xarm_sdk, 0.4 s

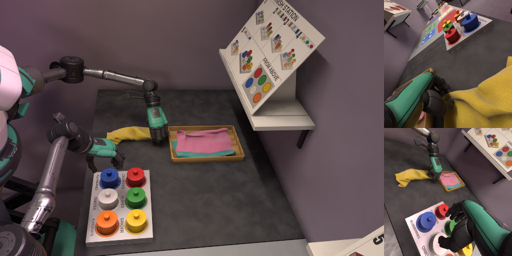R 413 -16 936, 0 0 -100, 86 51 0, 50, tips 15 15 124, 21 79 126, 4 79 125, -13 80 122, -28 82 109. L 575 272 795, 1 -1 -100, -25 97 -1, 11, tips 16 -36 123, 21 -60 124, 4 -64 125, -13 -60 122, -28 -62 109. Base. Camera 545 -733 1694, 14 76 -64, 99 -11 10
right.set_servo_cartesian([413.1, -16.0, 936.2, 180.0, -0.1, 120.5])
right.set_gripper_position(440)
right.move_thumb(14.9, 14.5, 124.1)
right.move_index(21.4, 79.2, 125.6)
right.move_middle(3.9, 79.1, 125.1)
right.move_ring(-12.7, 79.7, 122.0)
right.move_little(-27.6, 81.7, 109.5)
left.set_servo_cartesian([575.3, 271.9, 794.9, -179.3, 0.4, -165.2])
left.set_gripper_position(94)
left.move_thumb(15.6, -36.4, 123.0)
left.move_index(21.1, -59.7, 124.5)
left.move_middle(4.1, -64.3, 124.7)
left.move_ring(-12.7, -60.2, 122.1)
left.move_little(-27.7, -61.8, 109.3)
base.move(0.0, 0.0, 0.0)

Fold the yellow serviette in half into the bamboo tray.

right.set_servo_cartesian([413.2, -15.9, 936.2, 180.0, -0.1, 120.5])
right.move_thumb(15.0, 14.3, 124.1)
right.move_index(21.4, 79.4, 125.6)
right.move_middle(3.9, 78.5, 125.1)
right.move_ring(-12.7, 79.9, 122.0)
right.move_little(-27.5, 81.3, 109.4)
left.set_servo_cartesian([574.2, 275.4, 795.6, -179.3, 0.4, -165.3])
left.set_gripper_position(0)
left.move_thumb(16.7, -52.4, 117.0)
left.move_index(20.1, -49.7, 121.5)
left.move_middle(4.1, -58.5, 123.4)
left.move_ring(-12.6, -57.6, 122.1)
left.move_little(-27.7, -59.4, 109.3)
